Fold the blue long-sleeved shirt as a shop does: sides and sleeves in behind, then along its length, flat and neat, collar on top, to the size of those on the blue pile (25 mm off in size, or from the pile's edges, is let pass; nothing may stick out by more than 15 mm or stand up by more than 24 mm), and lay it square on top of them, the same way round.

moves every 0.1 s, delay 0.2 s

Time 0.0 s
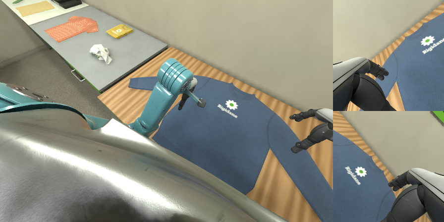C560 R603583282500600500550500587096t515488623i521606624m504606625e617576207 L523598326500600500450500413096t515512623i521394624m504394625e471605284 E530560

hold
E492499
E471497
E441493
E409490
E381487
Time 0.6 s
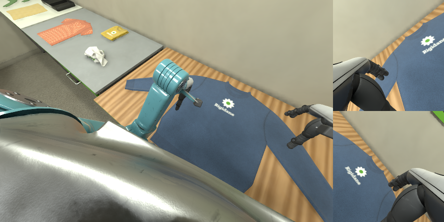C560 R599583288500600500544500590096t515488623i521606624m504606625e619576214 L517598327500600500456500410096t515512623i521394624m504394625e468605282 E526560

E361484
E351483
E351483
E362485
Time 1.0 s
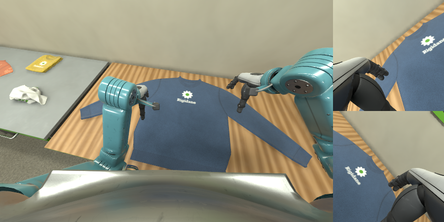C556 R561584329500600500493500600096t515488623i521606624m504606625e615577275 L470599322500600500507500400096t515512623i521394624m504394625e450606258 E496557

E383487
E413490
E447494
hold
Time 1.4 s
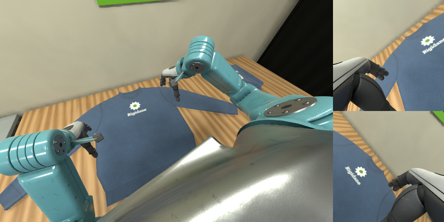C553 R500585345500600500439500579096t515488623i521606624m504606625e574578330 L428600289500600500561500421096t515512623i521394624m504394625e446607225 E463553

hold
hold
hold
hold
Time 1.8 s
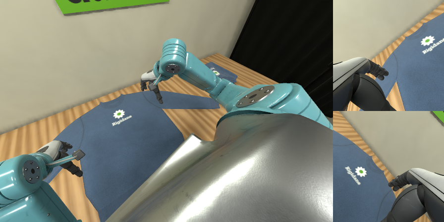C552 R485585344500600500429500571096t515488623i521606624m504606625e561578339 L421600279500600500571500429096t515512623i521394624m504394625e448607218 E455552

hold
B500500499
B500500490
B501500474
B502500458
B503500448
B502500448
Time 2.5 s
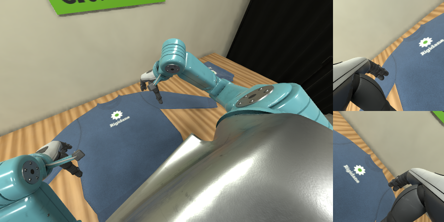C552 R485585344500600500429500571096t515488623i521606624m504606625e563578338 L421600279500600500571500429096t515512623i521394624m504394625e448607219 E455552

B502500458
B501500475
hold
hold
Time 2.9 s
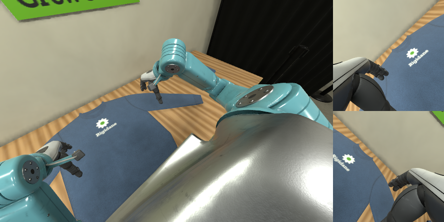C552 R485585344500600500429500571096t515488623i521606624m504606625e561578338 L421600279500600500571500429096t515512623i521394624m504394625e448607218 E455552

hold
hold
hold
R500502500 L500502500
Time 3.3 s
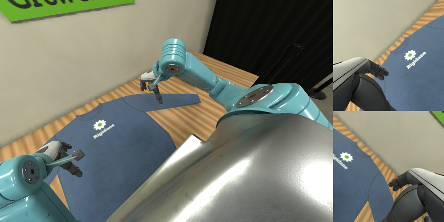C552 R485585344500600500429500571096t515488623i521606624m504606625e561578339 L421600279500600500571500429096t515512623i521394624m504394625e448607218 E455552

R500509500e500507501 L500509500e500508500
R500518500e500515503 L500518500e501518502
R500524501e501521504 L500524500e504524503
R499526501e502522503 L500526501e507525502
R500525500e502521503 L499526500499500499500e506524502
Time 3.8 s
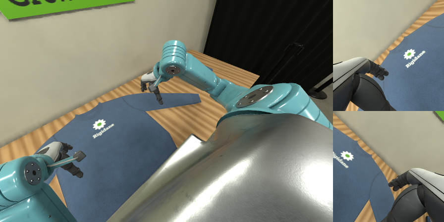C552 R486586343500600500429500571096t515488623i521606624m504606625e562578338 L422600278500600500571500429096t515512623i521394624m504394625e449608217 E455552

R500520499e500519505 L499523500e502522504
R500511500e498513506 L499515501e498517506
R501503500
R501499500
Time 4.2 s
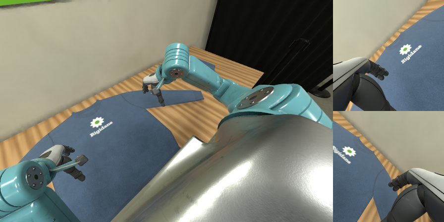C552 R488586341500600500429500571096t515488623i521606624m504606625e565578338 L424601276501600499571499429096t515512623i521394624m504394625e453609216 E455552

hold
hold
hold
R496502503t500502501i500498501m500498500 L495501502t500498501i500502501m500502500
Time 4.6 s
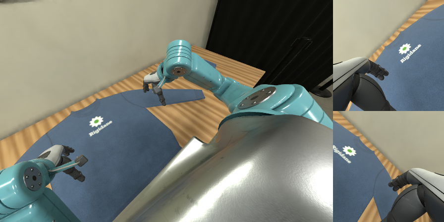C552 R488585341500600500429500571096t515488623i521606624m504606625e565576338 L424601276501600499571499429096t515512623i521394624m504394625e453608216 E455552

R491504506t500507501i500493501m500492500e498496503 L489501503t500493501i500507501m500508500e487499499
R486507511t500511501i500489501m500488500e496493506 L482502506t500489501i500511501m500512500e477498498
R482509515t500513500i500487500m500488500e492497504 L476503508t500487500i500513500m500512500e472496497
R477511518t500512500i500489500m500488500 L472505510t500488500i500511500m500512500e467494495
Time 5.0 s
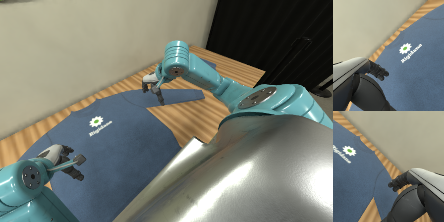C552 R487586342500600500429500571096t515491624i521602625m504603625e564576339 L422601277501600499571499429096t515509624i521398625m504397625e451608216 E455552

R474513520t500512500i500489500m500488500 L468506512t500488500i500511500m500512500e463492493
R474515521t500514500i500488500m500488500 L467507512t500486500i500512500m500512500e462491491
R474516521t500513500i500489500m500488500 L467508512t500487500i500511500m500512500e464489490
R475517520t500511500i500489500m500488500 L468509513t500489500i500511500m500511500e466488490
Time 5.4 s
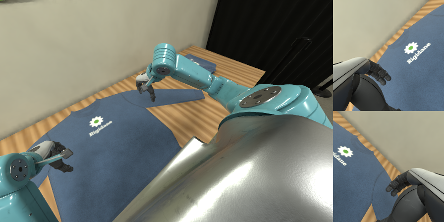C552 R476591350501600500429501571061t515509624i521584626m504585625e557577340 L409603282501600499571498429060t515491624i521416626m504415625e433604214 E455552

R475518520t500502500i500497500m500499500 L469510513t500498500i500503500m500501500e469487491
R475518519t501512498i500491498m500496499 L469511513t501488498i500509498m500504499e478489495
R475518519t500502500i500498500m500497500e478509495 L470511513t500498500i500502500m500503500
R476519519t500505499i500495499m500496499 L471512513501500501500t500495499i500505499m500504499
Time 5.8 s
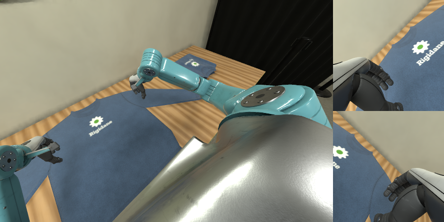C552 R467597358501600500429501571039t515520624i521573626m504574625e551579339 L397607286501600498571498429039t515480624i521426626m504426625e423600211 E455552

R476520518t501514497i500490498m500493499 L472513514t501486497i500511498m500507499
R477520517t500498500i500502500m500500501 L472513514t499502500i500498500m500500501
R477520517m500502501 L473513514m500499501
R477521517t499491502 L474514514t499509502
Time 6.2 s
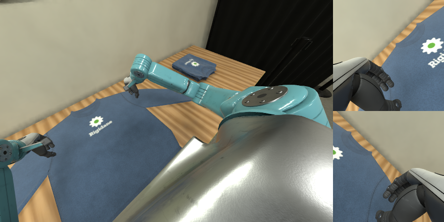C552 R457605366501600499429501571024t516529623i521566624m504570624e541582338 L385612292500600499571499429024t516471623i521434624m504430624e418597213 E455552

R477521517i500502501m500501500 L475515514t500504501i500498501m500499500
R478523516 L475517515
R479524516 L476519515e491487510
R479526516 L476520515e488485509
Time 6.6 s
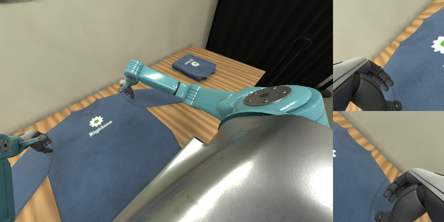C552 R447614373501600499429501571034t515523624i521572625m504572625e532582336 L373618298500600499571499429033t515477624i521428625m504429625e415593217 E455552

R480526514 L476521514e491485512
R482524512 L480521513
R484520511 L484518512
R488516508 L488514510
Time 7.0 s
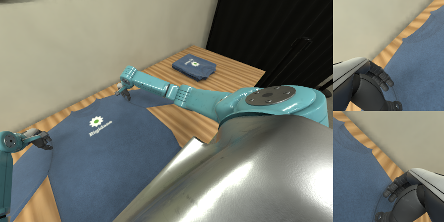C552 R438625379501600499429501571034t515523624i521571626m504571625e522581334 L363626304500600499571499429034t515478624i521429626m504429625e411587222 E455552

R492511506 L492510507
R496505503 L496505503
hold
hold
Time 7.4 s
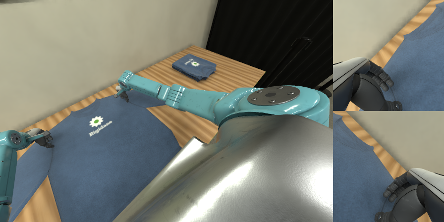C552 R433632383500600500429500571034t515523624i521571626m504571625e514579332 L357632308500600499571499429034t515478624i521429626m504429625e411582229 E455552

R500501500 L500501500
R500503500 L500503500
R500505500 L501505500
R500506500 L501506500
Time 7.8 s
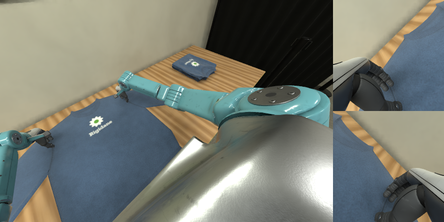C552 R432632383500600500429500571034t515523624i521571626m504571625e513579332 L357633308500600499571500429034t515478624i521429626m504429625e411581229 E455552

R500506500 L500506500
R500506500 L500506500
R500506500 L500506500
R500506500 L500506500
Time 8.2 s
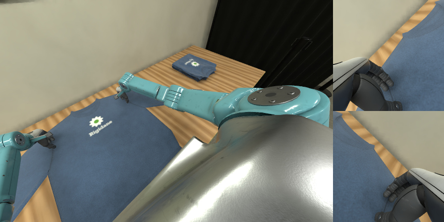C552 R432635383500600500429500571034t515523624i521571626m504571625e513579331 L357635308500600499571500429034t515478624i521429626m504429625e411582229 E455552

R500505500 L500505500
R500504500 L500504500
R500503500 L500503500
R500504500 L500504500
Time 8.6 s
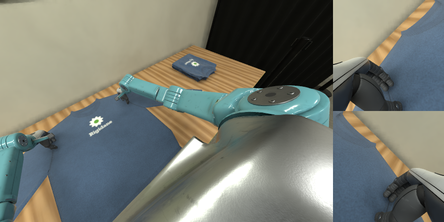C552 R432637383500600500429500571034t515523624i521571626m504571625e512579330 L357637308500600499571500429034t515478624i521429626m504429625e412582230 E455552

R500500500 L500500500
hold
hold
hold
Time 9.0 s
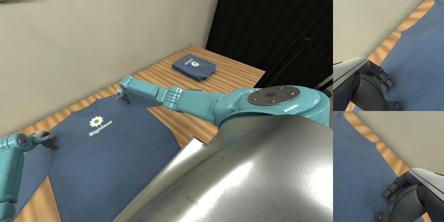C552 R432637383500600500429500571034t515523624i521571626m504571625e512580330 L357637308500600499571500429034t515478624i521429626m504429625e412582230 E455552

Li500499500
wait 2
R500501500 L500501500
R500502500i500500499 L500502500
hold
R500502500 L500502500
Li500499499
Rt500499500i500500501
Li500499500
hold
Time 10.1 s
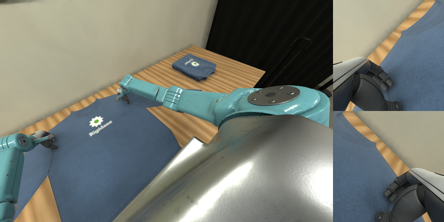C552 R432638383500600500429500571034t515523624i521571625m504571625e512580330 L357638308500600500571500429034t515478624i521429625m504429625e412582230 E455552

hold
R501502499 L501502499m500499500
R503502497 L503502497
R506503494 L505502494
R509503491 L508502491i500501500
R511503489 L511503489
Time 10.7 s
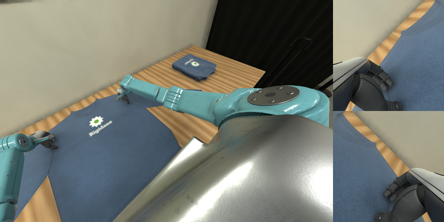C552 R433637383500600500429500571034t515522624i521571626m504571625e513580330 L357637308500600500571500429034t515477624i521428625m504428625e412583229 E455552

R512503489 L512503488
R512503489i500500499 L511503487t500501500m500501500
R512503488 L511503487
R513503487 L512503488i500501500
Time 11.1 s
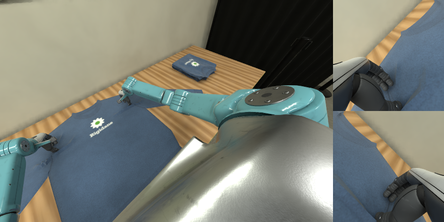C552 R436638379500600500429499571034t515523624i521572626m504571625e519584330 L361638304499600500571500429034t515477624i521428625m504428625e413588223 E455552

R513503488 L512503487i500501501
R512503488 L512503487
R512503488i500499501 L511503487t500502501
R512503488t500498501 L511504487
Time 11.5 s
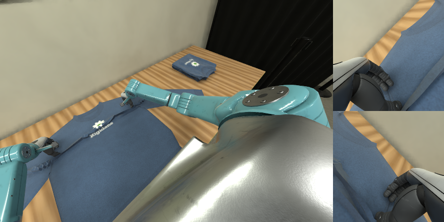C552 R441638374500600500429499571033t515523624i521572625m504571625e526588330 L366638299499600500571500429033t515477624i521428625m504429625e415593217 E455552

R512503488 L511504487m499500501
R513503488t500497501 L512503487t500502500
R512503488t500497500 L512504487i500502499
R511503490 L510504489t500503500m501500500
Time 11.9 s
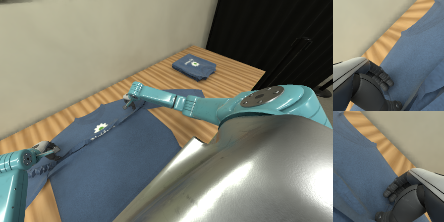C552 R446637369500600500429499571033t515524625i521571626m504571625e533591329 L370637295499600500571501429034t515477625i521428626m504429625e417596211 E455552

R508503492t500497500 L508503491
R506503495t500497500 L505503494t500502500
Rt500497500i500500499
R502503499 L501503498
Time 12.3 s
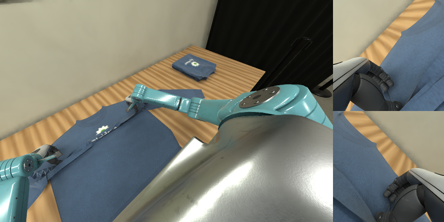C552 R450637365500600500429499571034t515523624i521571626m504571625e538592328 L374637291499600500571500429034t515478625i521430625m504429626e418599206 E455552

Li500499500m500500499
Rt499498501
Rt499499500i500501500
Rt500504499i500498500m500498499 Lm499500500
Rt500508498i500495499m500496499
Rt500509498 E508500
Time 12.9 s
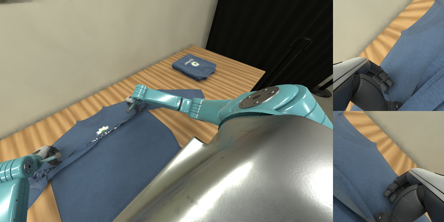C552 R451638365500600500429500571034t515522624i521572625m504571625e538593328 L375638290500600500571500429034t515478624i521429625m504429625e419599205 E455552

Rt500506499 Lm500500501 E532500
Rt500504500i500497500m500498500 E565500
E597500
Rt500502500i500497500m500498500 Lt499501500 E618500
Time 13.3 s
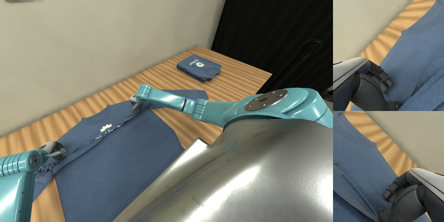C552 R460638368500600500435500576022t516531622i521567624m504568624e545593325 L379638299500600500565500424034t515478624i521429625m504429625e417599212 E459552

Rt500503500i500497500m500498500 E622500
Ri500497500m500498500 E610500
Rt500503500i500497500m500498500 E581500
Ri500497500m500497500
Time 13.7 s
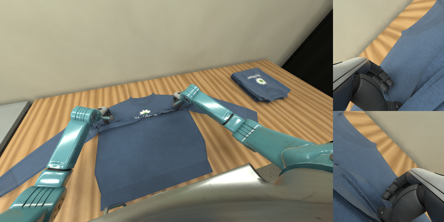C552 R528638372500600500478500598017t516533623i521565624m504565624e583593294 L424638349500600500522500402034t515478624i521429625m504429625e416599255 E487552

Rt500503499i500497499
Rt500503499i500497499m500497500 Li501499501m501499500
hold
hold
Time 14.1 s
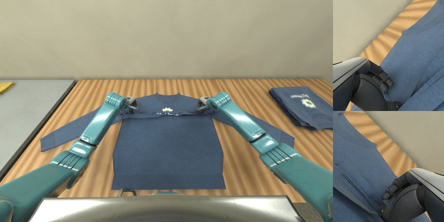C552 R557638363500600500500500600011t516536622i521562624m504562624e593593275 L450638363500600500500500400034t515478624i521429625m504429625e422599272 E500552

Ri500498500 Li500499500
hold
Ri500499500
R500500500t500499500i499500500 L500502500t499502500i500498500m499499500
R500496502t499494502i500504501m500504501 L500498501
R501492504500501500500t499488502i500510501m500509501 L500494503t499502500i499497500
R501489507t499486502i500511501m500511501 L500491507500501499500t500502500
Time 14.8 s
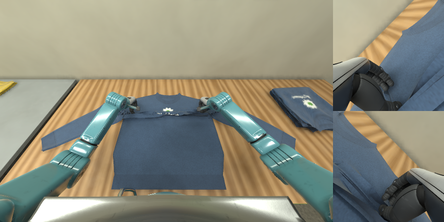C552 R557638363500600500500500600008t516537622i521560624m504561624e593593275 L451637363500600500500500400034t515478624i522429626m505428625e422599273 E500552

R501490509 L500491510t500501500i499500500
R501494512 L500495513t500499500i500501500
R502498515 L500499515
R502500518 L500500517
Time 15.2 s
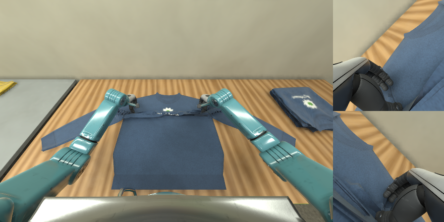C552 R558634365500600500501500600033t515523624i521571625m504571625e593591277 L451634366500600500499500400038t515480624i521426626m504428625e422598275 E500552

R502500519 L500500519
R503500519500500500500 L499500519
R502500520 L499500519
R502500519 L500500518
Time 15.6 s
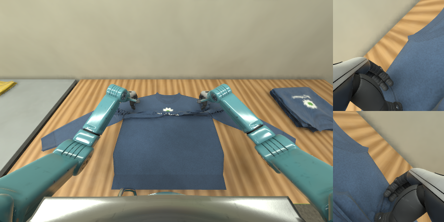C552 R559634372500600500501500600036t515522624i521572625m504572625e590589282 L451634373500600499499499400036t515479624i521427626m504428625e425594281 E500552

R501501517 L500502517
R501504515 L500504515
R500507512 L500506512
R500508509 L500508508
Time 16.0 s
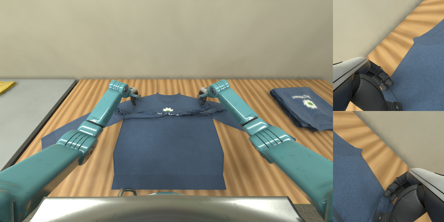C552 R560634380500600499501501600036t515522624i521572625m504572625e585585288 L451635380500600499499499400036t515479624i521427626m504428625e429589287 E500552

R500506505 L500507505
R500503502
hold
hold
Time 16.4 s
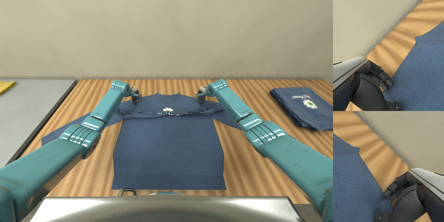C552 R559637384500600500501500600036t515522624i521572625m504573625e581583291 L451637384500600499499499400036t515479624i521427626m504428625e431587290 E500552

R500501500
L500501500
R500503500 L500503500
R500503500 L500504500t501500500
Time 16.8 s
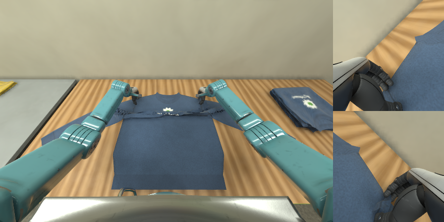C552 R560637384500600500501500600036t515522624i521572625m504573625e581583291 L451637384500600500499500400036t515479624i521427626m504428625e431587290 E500552

R500504500 L500504500
R500504500
R500504500 Li501500500
hold
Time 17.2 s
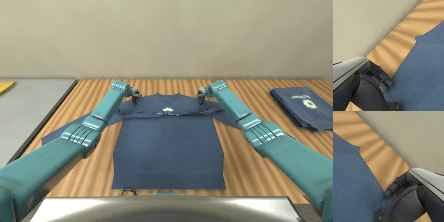C552 R560638384500600500501500600036t515521624i521572625m504573625e581584291 L451638385500600500499500400036t515479624i521428625m504428625e431587291 E500552

Lm501500500
Rt501500500
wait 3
Lt500496500i500503500m499503500
Rt501509498i500495499m500497499 Lt501490499i499506499
Rt502520495i500488497m500493498 Lt502478494i499514496m500507498
Rt503529491i500482495m500490497 Lt503472491i499518495m500509497
Rt503525491i500484495m500491497 L500504500t502476491i499516495m500509497
